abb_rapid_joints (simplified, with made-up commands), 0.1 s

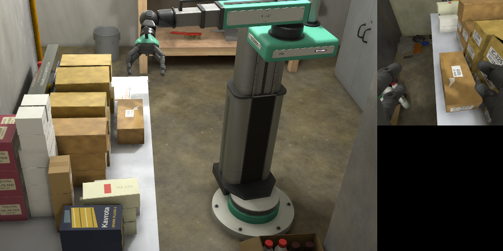R joints 89 57 90 63 -77 7, 276 -681 1144, 87 -22 -44, -24 -97 0, 107, tips 18 -62 147, 18 61 147, -18 62 147, -18 -62 147. Torso joints 923. Camera 1831 -974 1962, -79 24 -56, 26 96 4
MoveAbsJ [88.9,56.8,90.2,63.1,-76.5,6.9], v10, fine, tool0;
g_MoveTo 107.2;
Set_thumb [18.3,-61.8,146.6];
Set_index [18.4,61.4,146.7];
Set_middle [-18.4,61.6,146.7];
Set_ring [-18.4,-62.0,146.8];
Set_torso [922.8];

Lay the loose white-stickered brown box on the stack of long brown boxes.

MoveAbsJ [90.8,68.7,101.9,63.1,-78.2,6.1], v500, fine, tool0;
g_MoveTo 107.7;
Set_thumb [18.3,-61.9,146.6];
Set_index [18.4,61.8,146.6];
Set_middle [-18.4,62.0,146.7];
Set_ring [-18.4,-62.3,146.7];
